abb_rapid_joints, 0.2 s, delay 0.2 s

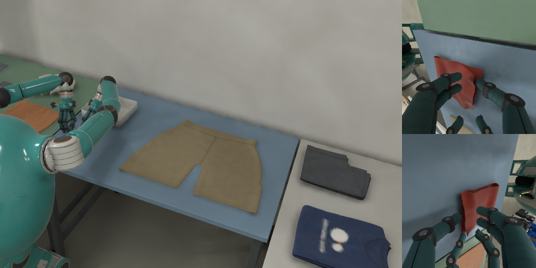R joints 101 20 -60 35 103 -110 -140, 522 -21 859, -57 18 -80, -82 -3 57, 27, tips 0 -22 145, 12 21 146, -12 21 146. L joints 85 35 -47 66 97 -104 -128, 502 71 838, -46 -29 -84, 88 0 -48, 25, tips 0 22 145, 12 -21 147, -12 -20 146. Torso joints 418. Base. Camera -862 -976 2093, 77 22 -60, 34 -94 9
T_ROB_R: MoveAbsJ [100.5,20.2,-60.4,34.6,103.0,-109.9,-139.7], vmax, fine, tool0;
T_ROB_R: g_MoveTo 26.6;
T_ROB_R: Set_thumb [0.0,-22.4,145.3];
T_ROB_R: Set_index [11.5,21.4,146.4];
T_ROB_R: Set_middle [-11.5,21.1,146.3];
T_ROB_L: MoveAbsJ [84.9,35.2,-47.5,65.9,96.9,-104.4,-128.3], vmax, fine, tool0;
T_ROB_L: g_MoveTo 25.2;
T_ROB_L: Set_thumb [0.0,21.8,145.3];
T_ROB_L: Set_index [11.5,-20.7,147.1];
T_ROB_L: Set_middle [-11.5,-20.3,146.5];
Set_torso [418.0];
Set_base [0.0,0.0,0.0];

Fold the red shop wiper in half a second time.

T_ROB_R: g_MoveTo 26.7;
T_ROB_R: Set_thumb [0.0,-23.1,145.2];
T_ROB_R: Set_index [11.5,21.6,146.4];
T_ROB_R: Set_middle [-11.5,21.7,146.3];
T_ROB_L: MoveAbsJ [86.7,34.2,-47.5,61.9,96.3,-104.9,-130.3], vmax, fine, tool0;
T_ROB_L: g_MoveTo 25.3;
T_ROB_L: Set_thumb [0.0,22.4,145.8];
T_ROB_L: Set_index [11.5,-21.1,147.2];
T_ROB_L: Set_middle [-11.5,-20.2,146.5];
Set_base [0.1,0.0,0.0];
